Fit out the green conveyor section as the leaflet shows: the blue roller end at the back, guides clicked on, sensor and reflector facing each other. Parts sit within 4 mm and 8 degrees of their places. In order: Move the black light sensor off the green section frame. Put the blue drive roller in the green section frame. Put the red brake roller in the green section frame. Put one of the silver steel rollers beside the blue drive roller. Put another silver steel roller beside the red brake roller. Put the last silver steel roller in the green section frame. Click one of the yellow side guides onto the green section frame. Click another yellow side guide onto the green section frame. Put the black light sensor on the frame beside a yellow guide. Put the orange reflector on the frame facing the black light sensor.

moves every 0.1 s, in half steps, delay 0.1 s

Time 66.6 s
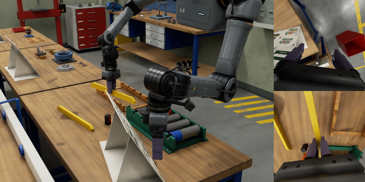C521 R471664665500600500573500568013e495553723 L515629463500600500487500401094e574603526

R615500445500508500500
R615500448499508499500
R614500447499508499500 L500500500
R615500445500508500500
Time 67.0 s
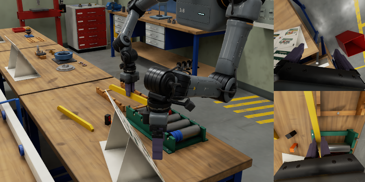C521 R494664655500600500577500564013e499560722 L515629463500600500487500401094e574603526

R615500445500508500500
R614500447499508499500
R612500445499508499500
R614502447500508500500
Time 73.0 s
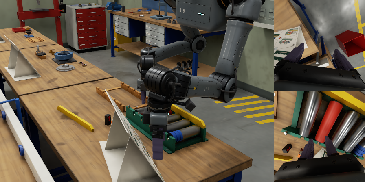C521 R505665630501600500583500444036e575599671 L515629463500600500487500401094e574603526

R370496497500586503500
R368496499500588503500
R367496500500588503500
R365496496500588503500
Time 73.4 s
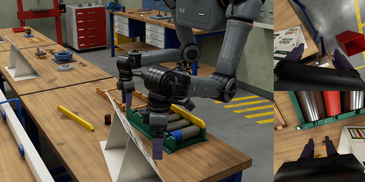C521 R477665630501600500531500405036e560606655 L515629463500600500487500401094e574603526

R365496496500588503500
R367498498500588503500
R367502498501588501500
R370512497501586501500
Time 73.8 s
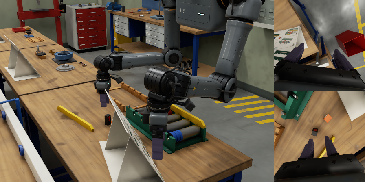C521 R446666630501600500458501409036e535609653 L515629463500600500487500401094e574603526

R377526499500580503500
R398538499500566503500
R436540499500540503500
R470532497500518503500
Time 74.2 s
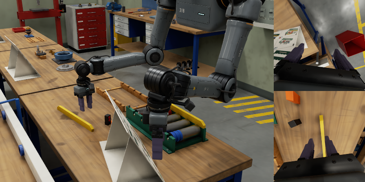C521 R429674631502600500426501433036e515606652 L515629463500600500487500401094e574603526

R488516495
hold
hold
hold
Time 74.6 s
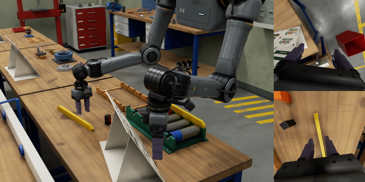C521 R428676630501600500424501435036e514605652 L515629463500600500487500401094e574603526

R488504513
R473506530
R456508549
R443514562
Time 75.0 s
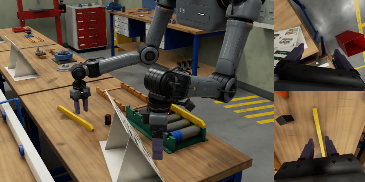C521 R421678638501600500424501435036e509604653 L515629463500600500487500401094e574603526

R442522566
R448530560
R465544541500500503500
R481552521
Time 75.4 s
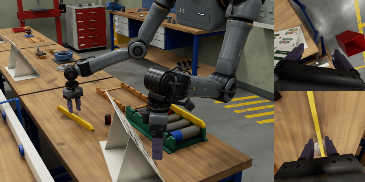C521 R411685649500600500424500435036e495597656 L515629463500600500487500401094e574603526

R495550506
R497538500
R500520500
hold
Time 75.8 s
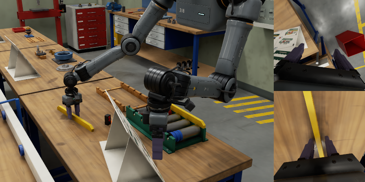C521 R410693650500600500424500435036e489593656 L515629463500600500487500401094e574603526

hold
R500500500500500500463
hold
R500500500
hold
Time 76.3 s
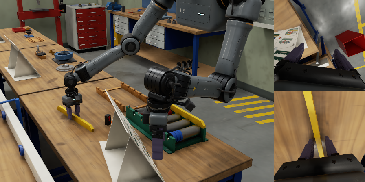C521 R410693650500600500424500435029e489593656 L515629463500600500487500401094e574603526

hold
hold
hold
hold
R500478500
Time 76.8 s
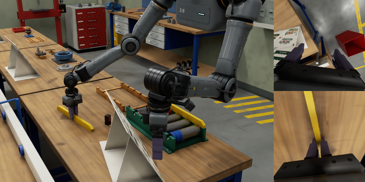C521 R411693650499600500424500435013e489593656 L515629463500600500487500401094e574603526

R500452500e530520511
R500418500e540526509
R501394501
R524388497
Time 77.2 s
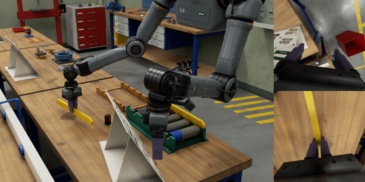C521 R411676650499600500424499435013e498599657 L515629463500600500487500401094e574603526

R554400495500502497500
R587430490500504497500
R608458488
R624482486501504499500
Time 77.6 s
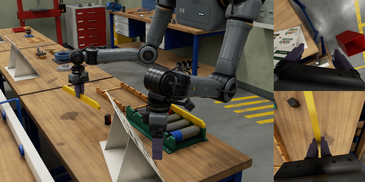C521 R428660648499600500423499436013e518606654 L515629463500600500487500401094e574603526

R625494484
R622500476499504499500
R620500466499506499500
R617500458
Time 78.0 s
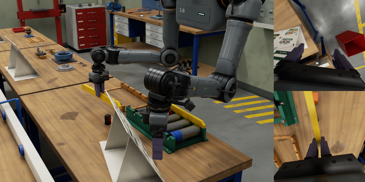C521 R455659643499600500421500439013e545609654 L515629463500600500487500401094e574603526

R612502451500504500500e600486518
R609502443500506500500e588482531
R607500436499506499500e574478549
R602500430499506499500e551478563
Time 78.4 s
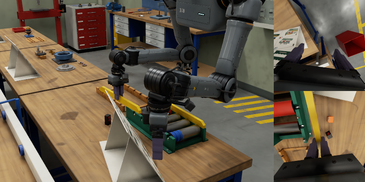C521 R480659631499600501419500442013e564605662 L515629463500600500487500401094e574603526

R598502425499506499500
R598506422499504499500
R596512422499504499500
R589526427499506499500
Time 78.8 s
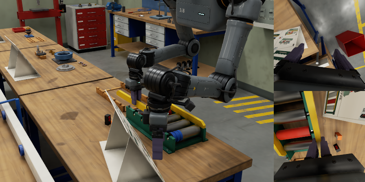C521 R501660615499600500416500446013e564602680 L515629463500600500487500401094e574603526

R578540436
R551546459499502499500
R525544482
R508526494500502500500
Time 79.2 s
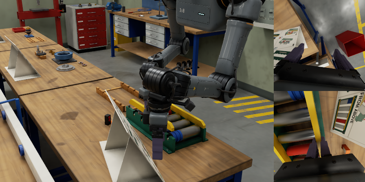C521 R514669605500600500415500448013e554602685 L515629463500600500487500401094e574603526

R501508499
hold
hold
R500508500
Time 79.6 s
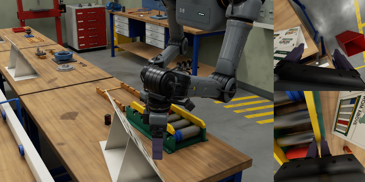C521 R514670605500600500414500448013e553602685 L515629463500600500487500401094e574603526

R500516500
R500520500
R500516500
R500510500
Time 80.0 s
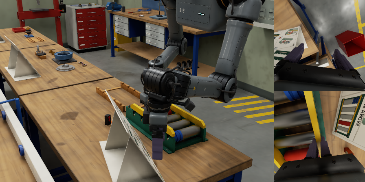C521 R514674605500600500415500448013e552603685 L515629463500600500487500401094e574603526

hold
hold
hold
R499508501
R499518501
